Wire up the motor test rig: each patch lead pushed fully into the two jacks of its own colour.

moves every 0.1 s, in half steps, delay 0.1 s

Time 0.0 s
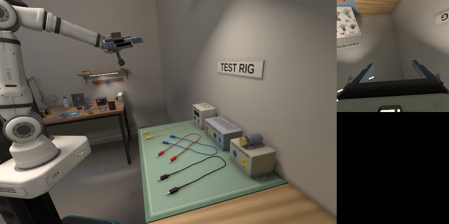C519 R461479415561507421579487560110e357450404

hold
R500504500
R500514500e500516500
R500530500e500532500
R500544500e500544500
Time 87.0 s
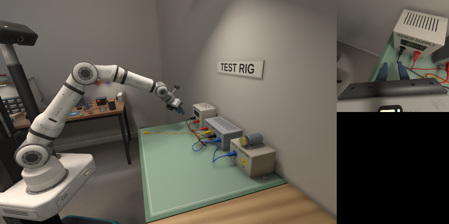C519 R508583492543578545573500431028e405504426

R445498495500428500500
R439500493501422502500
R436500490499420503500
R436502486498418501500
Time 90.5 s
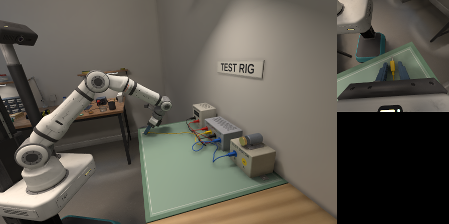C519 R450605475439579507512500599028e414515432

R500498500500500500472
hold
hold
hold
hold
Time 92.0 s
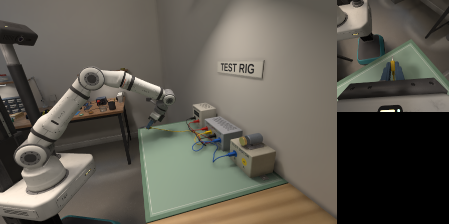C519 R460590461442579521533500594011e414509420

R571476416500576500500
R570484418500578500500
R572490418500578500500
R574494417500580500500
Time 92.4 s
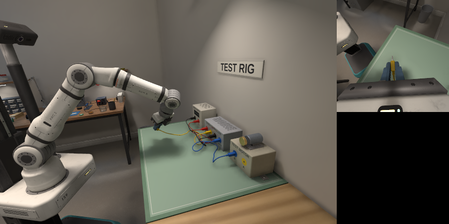C519 R476587444461578549578500563011e413506404

R573496415500580500500
R574496414500580500500
R576496413499580498500
R575498411499580498500
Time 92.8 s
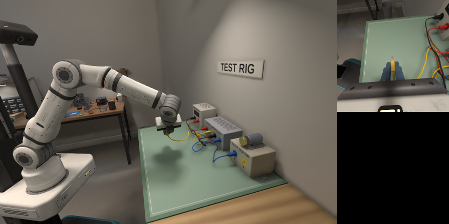C519 R491586426494578562600500510011e411503393

R575500410499578498500
R576502407500578500500
R577504406500580500500
R577504406499580498500
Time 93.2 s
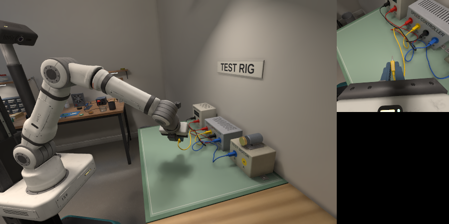C519 R508586407528578556589501454011e408501386

R576506404497580499500
R578510403497580499500
R583514404499578498500
R591524406499568498500
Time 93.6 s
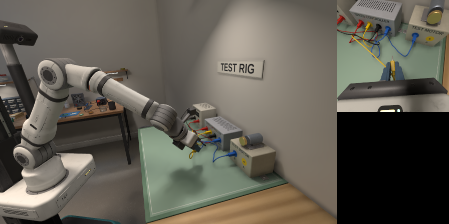C519 R524588387554578532550501413011e410503384

R595532415497554499500
R597534439497534499500
R590526466499516498500
R566514489499506498500
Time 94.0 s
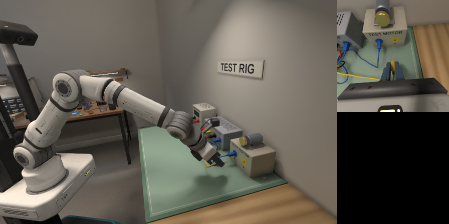C519 R543594374561578516524501403011e422516381

R541506503
R519498507
R509500505
R505500502
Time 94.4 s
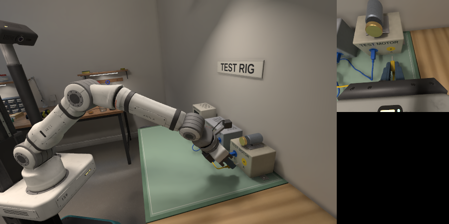C519 R549595374561578515523500403011e426521381

hold
hold
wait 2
R504500503
R508498503
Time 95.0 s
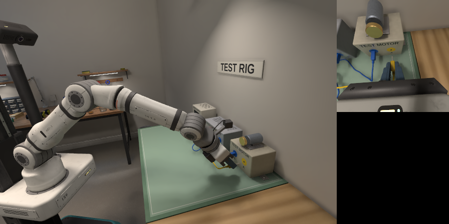C519 R550595374561578515524500403011e427521381

R514498507
R519498507
R519500507
R515498504
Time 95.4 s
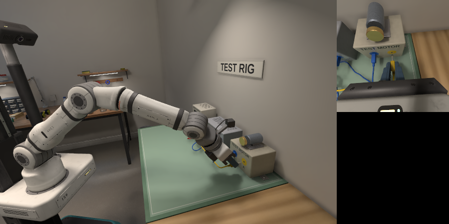C519 R553595376561578515524500403011e429525382

R512498503
R512500503
R515500504
R512500503
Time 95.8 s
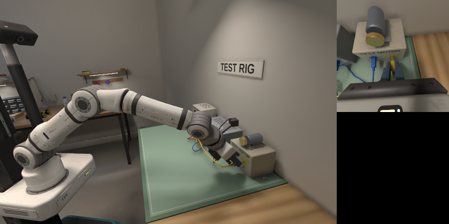C519 R555595376561578515524500403011e431527382

R515500504
R516500506501500497500
R518500505500500496500
R519500507
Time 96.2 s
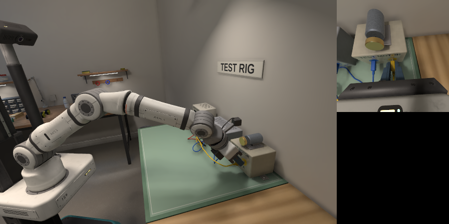C519 R557595377561578515524500403011e432530382

R524500509500500496500
R524500509502500495500
hold
R519502509501500493500
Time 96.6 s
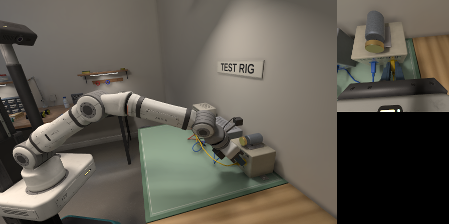C519 R558595377561578515524500403011e433531382

hold
hold
R513500505500500496500
R505500502499500498500
R500500500
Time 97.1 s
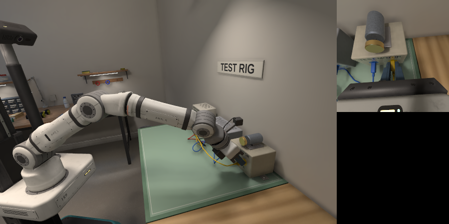C519 R558595377561578515524500403011e433531382

R497500499500500500517
hold
hold
hold
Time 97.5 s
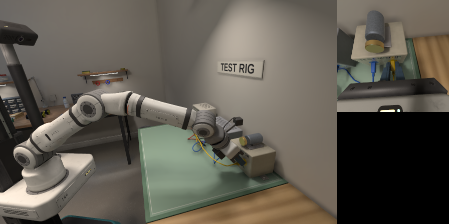C519 R558595377560578515524500403022e433530382

hold
hold
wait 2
R493490499
R482480495500500500503
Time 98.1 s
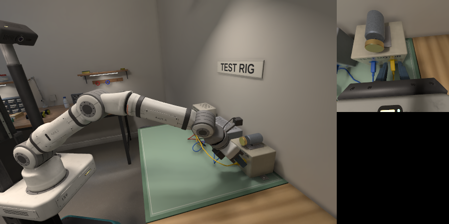C519 R558594377561578515524500403028e432530382

R463460491
R446444488500500500521
R425428482
R410422478499500503511
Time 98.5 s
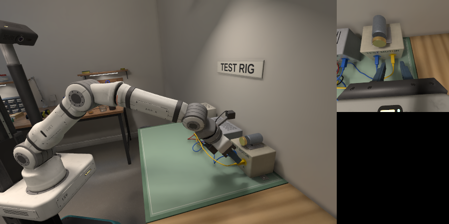C519 R547584374561578515524500403048e423516382

R400420476
R401424478500500504500
R410434478500500504500
R425448482
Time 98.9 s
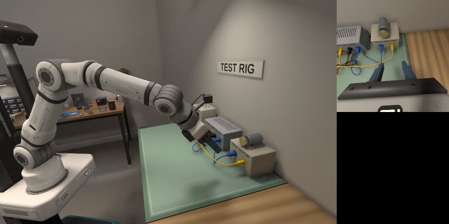C519 R527568369560579514524500403050e405500382

R448464487
R468478493
R486492498
R496498500
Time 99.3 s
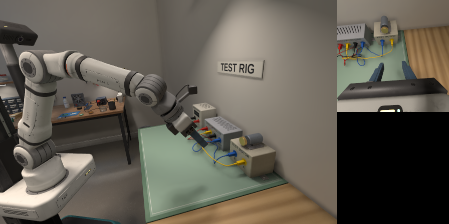C519 R520563368559579514524500403050e398495382

hold
hold
hold
hold
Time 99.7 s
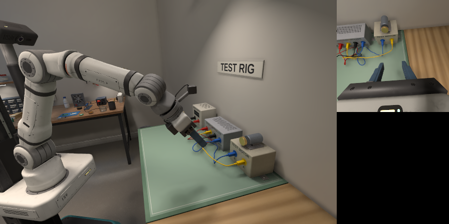C519 R520563367559580514524500403050e398495382

hold
hold
hold
hold
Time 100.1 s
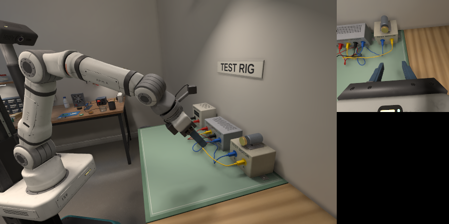C519 R520563367559580514524500403050e398495382

done
